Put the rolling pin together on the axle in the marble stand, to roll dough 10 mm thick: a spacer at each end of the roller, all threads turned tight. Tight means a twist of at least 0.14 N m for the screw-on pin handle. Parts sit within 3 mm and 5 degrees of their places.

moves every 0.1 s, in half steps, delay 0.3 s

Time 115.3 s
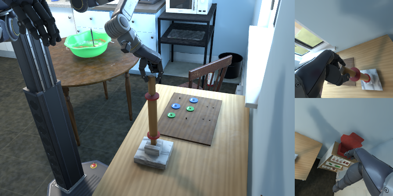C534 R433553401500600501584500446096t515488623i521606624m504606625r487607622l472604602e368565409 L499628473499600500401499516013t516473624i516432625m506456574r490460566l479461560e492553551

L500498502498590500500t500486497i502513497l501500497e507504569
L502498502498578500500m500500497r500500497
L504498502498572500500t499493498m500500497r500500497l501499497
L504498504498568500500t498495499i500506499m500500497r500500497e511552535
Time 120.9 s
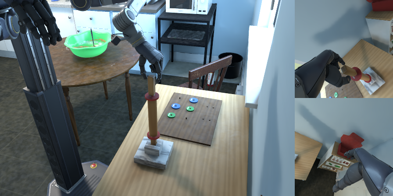C534 R434553401500600500584500446096t515488623i521606624m504606625r487607622l472604602e368565409 L499627474501600500414501551025t515481624i515425626m507456574r490460566l479461560e497567564

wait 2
Lt500495500i500506500
hold
Lt500495500i500506500
Lt500496500i500506500
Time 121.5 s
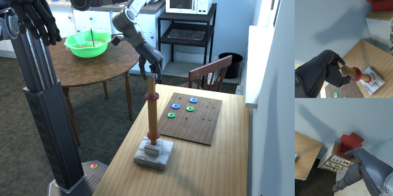C534 R434553401500600500584500446096t515488623i521606624m504606625r487607622l472604602e368565409 L499628474501600500414501551025t515480624i515426626m507456574r490460566l479461560e497567563

Lt500496500i500506500
Lt500496500i500506500
Lt500495500i501506500
Lt500498499i500504499
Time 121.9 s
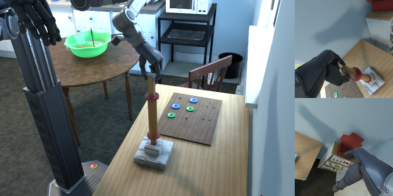C534 R434553401500600500584500446096t515488623i521606624m504606625r487607622l472604602e368565409 L499628474501600500414501551014t515474624i515434626m507456574r490460566l479461560e497567563

Lt500493498i501508497m500501499r500500499l500500498
Lt501487496i502513495m500500497r500500497l501500497
L498500502500510500500t501485496i502514495
L498498502500526500500t501485496m500500497r500500497l501499497
L498498504500548500500m500500497r500500497
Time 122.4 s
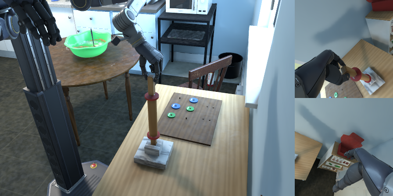C534 R434553401500600500584500446096t515488623i521606624m504606625r487607622l472604602e368565409 L499628474501600500414501551011t515473624i515438625m507456573r490460565l479461559e497567563

L500498506500572500500m500500497l500500498
L500498506500582500500m500500497r500500497l500500498e500504554
L500498504498578500500
Re504498500 L500498502498574500500m500500497r500499497l500499498e500522526
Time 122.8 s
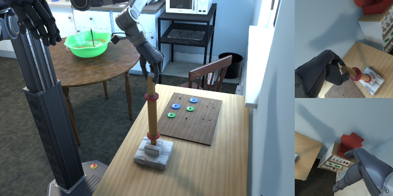C534 R433553401500600501584500446096t515488623i521606624m504606625r487607622l472604602e368565409 L498628473501600500431500572010t515472624i515438625m507456569r490460561l479460555e498569572

L500498502500574500500
L500498502500576500500m500500497l500499498
L500498502500578500500m500500497r499499498
L498498502500584500500e497542458
